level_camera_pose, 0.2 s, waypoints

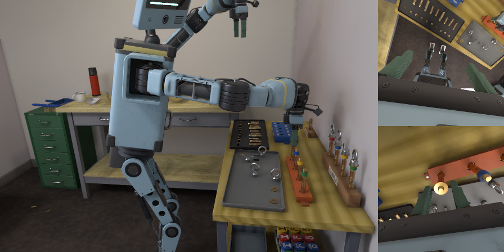R 409 450 1084, 0 100 0, -25 0 -97, 39. L 239 22 1393, 1 100 0, 10 0 -99, 110. Base. Camera 558, -2 31 95, 100 6 0
R602612521500600500475500403039 L560506598501600500510500401110 B500500500

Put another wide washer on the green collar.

R602611521 L560505598
